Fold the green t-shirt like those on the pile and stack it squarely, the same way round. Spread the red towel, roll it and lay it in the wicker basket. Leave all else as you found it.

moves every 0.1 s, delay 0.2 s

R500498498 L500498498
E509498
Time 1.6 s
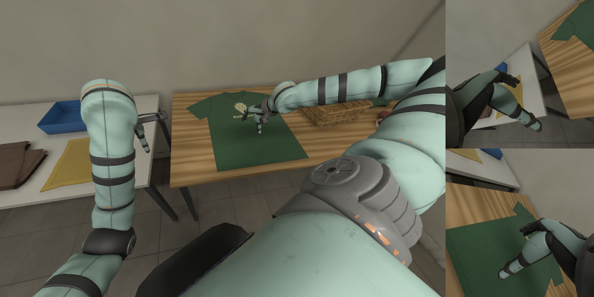C552 R533608365500600500444500583080t513490603i518589604m503590605e603530312 L442588324500600500556500417081t513510603i518411604m503411605e443599258 E466549

E531492
E562484
E594476
E621469
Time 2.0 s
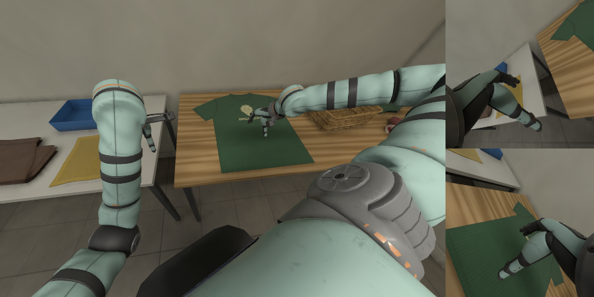C551 R543609362500600500450500586080t513490603i518589604m503590605e609531304 L450588328500600500550500414081t513510603i518411604m503411605e446600262 E470548

L499499499 E639465
E644464
E637465
E619470
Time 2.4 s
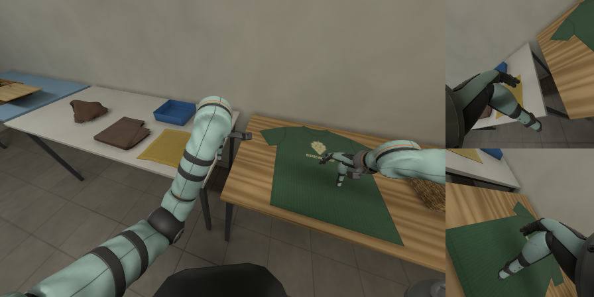C543 R604611321500600500500500600080t513490603i518589604m503590605e632533238 L507591339500600500500500400081t513510603i518411604m503411605e470602284 E500540

E590477
E555486
hold
hold
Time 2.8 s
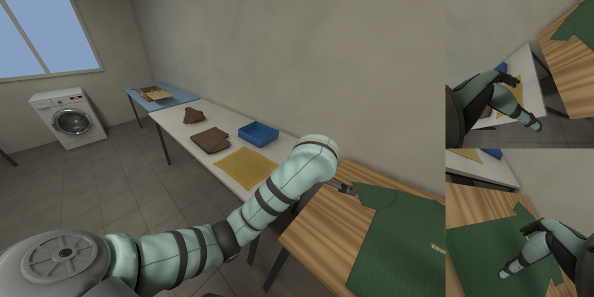C536 R637614259500600500548500588080t513490603i518589604m503590605e621536173 L559594322500600500452500412081t513510603i518411604m503411605e501605292 E529533

hold
hold
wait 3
B500495497
B500486490
